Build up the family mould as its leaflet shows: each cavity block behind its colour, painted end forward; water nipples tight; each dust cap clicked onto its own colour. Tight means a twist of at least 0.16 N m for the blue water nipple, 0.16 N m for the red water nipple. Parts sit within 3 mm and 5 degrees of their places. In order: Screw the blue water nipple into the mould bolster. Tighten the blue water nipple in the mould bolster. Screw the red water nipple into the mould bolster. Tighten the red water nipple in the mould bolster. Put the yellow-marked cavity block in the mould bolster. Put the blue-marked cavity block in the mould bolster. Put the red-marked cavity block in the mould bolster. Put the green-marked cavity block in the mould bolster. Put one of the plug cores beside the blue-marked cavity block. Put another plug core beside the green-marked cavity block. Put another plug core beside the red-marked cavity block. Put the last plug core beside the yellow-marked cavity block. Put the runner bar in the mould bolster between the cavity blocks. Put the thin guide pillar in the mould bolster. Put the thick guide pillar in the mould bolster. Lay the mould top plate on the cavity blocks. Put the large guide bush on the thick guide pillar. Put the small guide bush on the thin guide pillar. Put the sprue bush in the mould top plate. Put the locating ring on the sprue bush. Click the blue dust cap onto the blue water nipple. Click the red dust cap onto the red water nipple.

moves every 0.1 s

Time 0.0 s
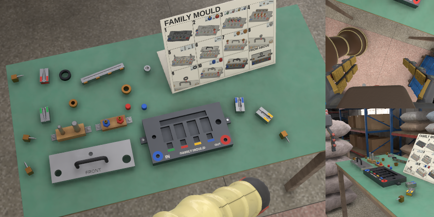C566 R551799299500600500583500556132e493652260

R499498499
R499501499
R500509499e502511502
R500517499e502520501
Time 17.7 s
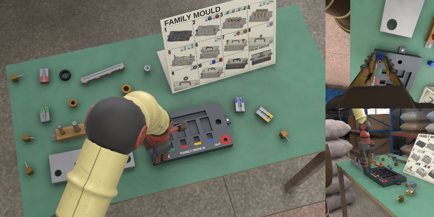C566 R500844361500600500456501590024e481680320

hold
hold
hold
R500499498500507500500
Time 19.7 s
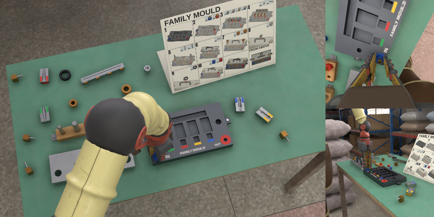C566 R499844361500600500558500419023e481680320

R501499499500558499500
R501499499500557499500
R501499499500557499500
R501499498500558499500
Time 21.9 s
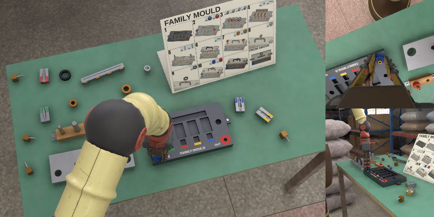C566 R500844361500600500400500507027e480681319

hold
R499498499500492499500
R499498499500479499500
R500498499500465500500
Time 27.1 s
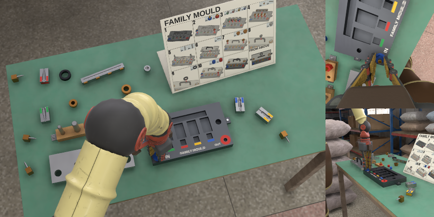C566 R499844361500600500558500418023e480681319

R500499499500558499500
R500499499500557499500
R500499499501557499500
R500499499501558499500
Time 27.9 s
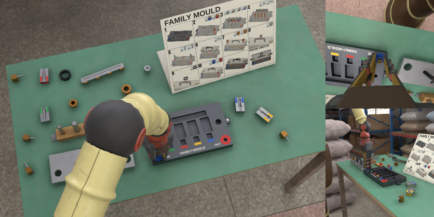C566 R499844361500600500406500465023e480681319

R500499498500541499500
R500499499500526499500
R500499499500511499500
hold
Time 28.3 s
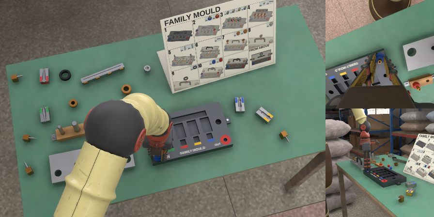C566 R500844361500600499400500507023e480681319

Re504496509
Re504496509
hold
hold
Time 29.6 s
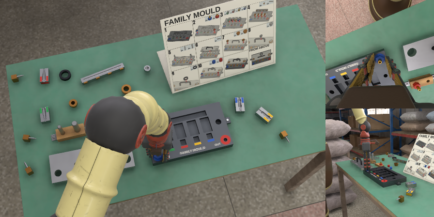C566 R500844361501600499400501507034e480680320

R500499499500493500500
R500499499500480501500
R500498499500465501500
R500498499500452500500
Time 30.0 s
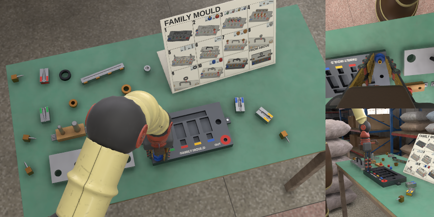C566 R500844361500600499402500478034e481681320

R499498499500445500500
R499498499500443500500
R500498499500442500500
R500499498500442500500
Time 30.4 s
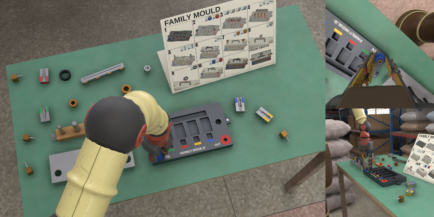C566 R499844361501600500452500412034e480680320

R500499498500442501500
R500498499500443501500
R500498499500443500500
R500498499500442500500
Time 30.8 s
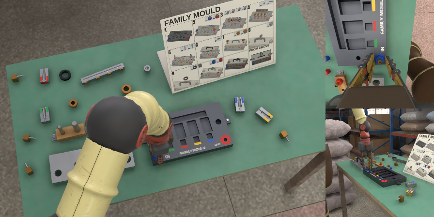C566 R500844361500600500525500403034e481680320

R500498499500442500500
R500498499500442500500
R500499499500442500500
R500499499500443500500
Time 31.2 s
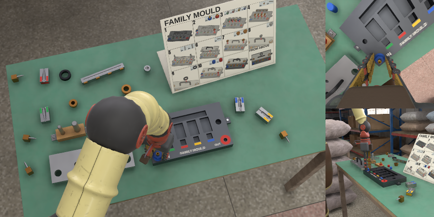C566 R500844361500600500590500457034e481680320

R500498499500443500500
R499498498500442500500
R499498498500442500500
R500499499500442500500
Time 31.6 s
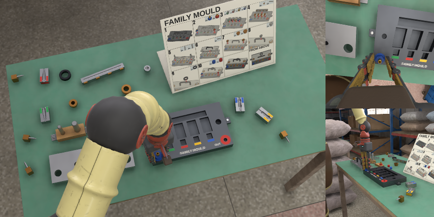C566 R499844361500600500586500550034e481680320

R500499499500443500500
R500498499500443500500
R500498499500442500500
R500498499500442500500
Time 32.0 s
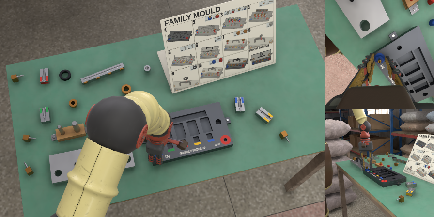C566 R500844361500600500528500596034e481680320

R499499498500449500500
R499498499500460500500
R500498499500474500480
R500498499500488500500
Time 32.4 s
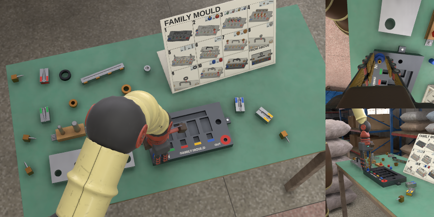C566 R500844361500600499458501591034e481680320

hold
hold
hold
hold
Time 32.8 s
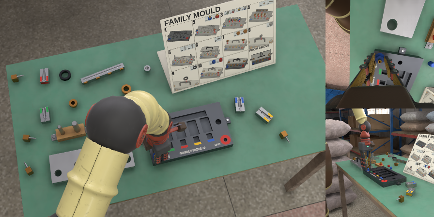C566 R500844361500600499456501590027e481680320

hold
hold
hold
hold
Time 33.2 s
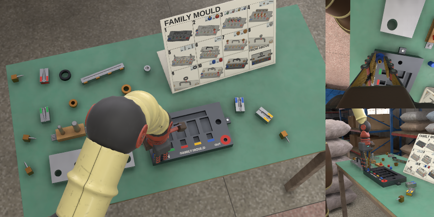C566 R500844361500600499456501590023e481680320

R500499499501508500500
R500499499501521500500
R500499499500535500500
R500499499500547500500
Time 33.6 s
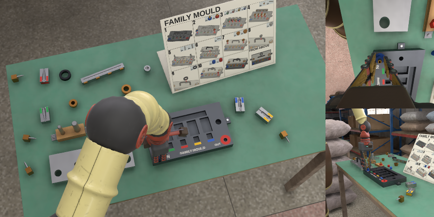C566 R500844361500600499484501599023e481681320

R500499499501555500500
R500499499501558499500
R500499499500558499500
R500499499501557500500
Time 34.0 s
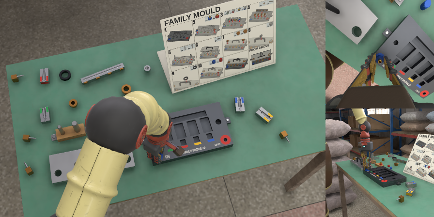C566 R500844361500600499563500578023e481681320

R500499499501557500500
R500499499500558500500
R500499499500558500500
R500499499500558499500
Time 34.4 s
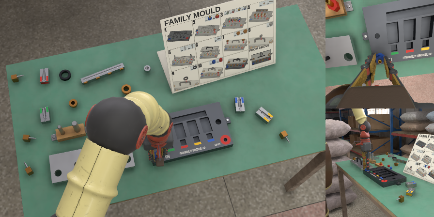C566 R499844361500600500600500502023e481681320

R500499499500558499500
R500499499501558499500
R500499499501557499500
R500499499500557499500
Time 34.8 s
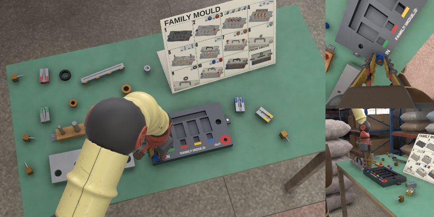C566 R499844361500600500574500433023e481681320

R500499499500558500500
R500499499501558499500
R500499499500558499500
R500499499500558500500
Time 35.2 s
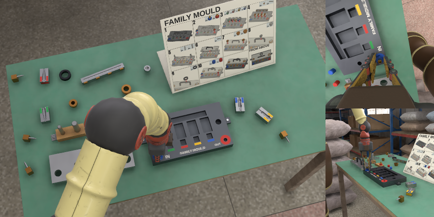C566 R499844361501600500497500400023e481681320

R500499499500558500500
R500499499500558500500
R500499498500557499500
R500499498500557499500
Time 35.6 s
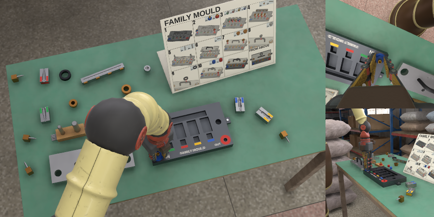C566 R499845361500600499416500446023e480681320

R500499498501552500500
R500499499500541500500
R500499499500526499500
R500499499500511499500
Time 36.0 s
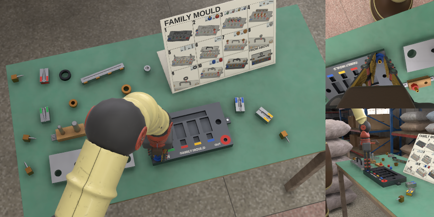C566 R500845361500600500400500504023e481681320

Re503498506
hold
hold
hold
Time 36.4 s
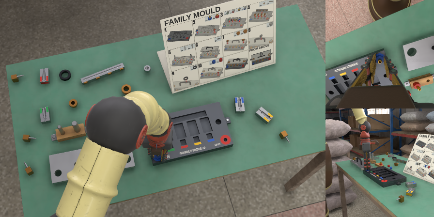C566 R500845361500600499400500507023e481681320

R500499499500500500511
hold
hold
hold
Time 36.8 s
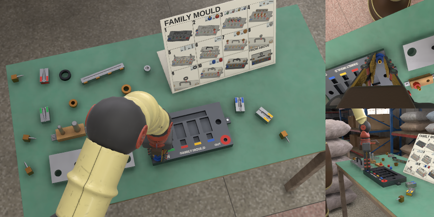C566 R500845361500600499400500507026e481681320

hold
hold
hold
hold
R500498498500493500500
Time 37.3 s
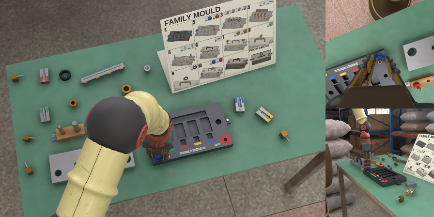C566 R500845361500600499400500507034e481681320

R500498498500480500500
R500498499500465500500
R500498499500452500500
R500498499500445500500
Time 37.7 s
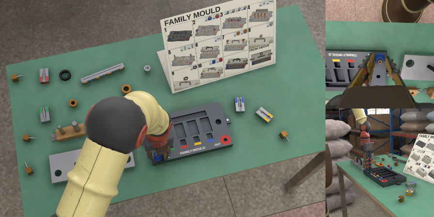C566 R500845361501600499409500459034e481681320

R499498498500442500500
R499498498500442500500
R500499499500443500500
R500499499500443501500
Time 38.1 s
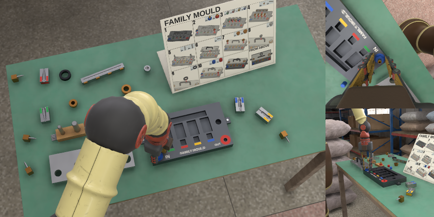C566 R499845361501600500462500408034e481681320

R500498499500442501500
R500498499500442500500
R500498498500442500500
R500498498500442500500
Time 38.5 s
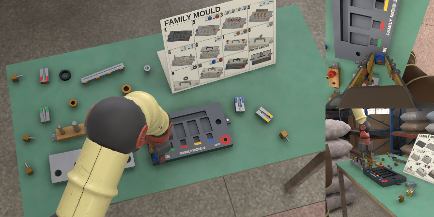C566 R500845361500600500555500416034e481681320

R500498499500443500500
R500499499500443500500
R500499499500442500500
R500498499500442500500
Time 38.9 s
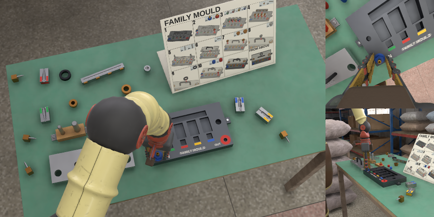C566 R500845361500600500599500488034e481681320

R500498499500442500500
R500498499500442500500
R499499499500443500500
R499499499500443500500
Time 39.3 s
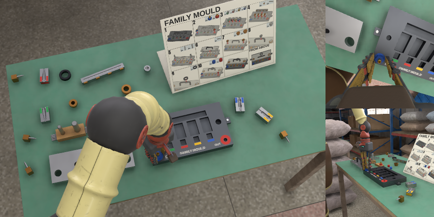C566 R500845361500600500574500568034e481681320

R500498498500442500500
R500498498500442500500
R500498499500443500500
R499499499500449500500
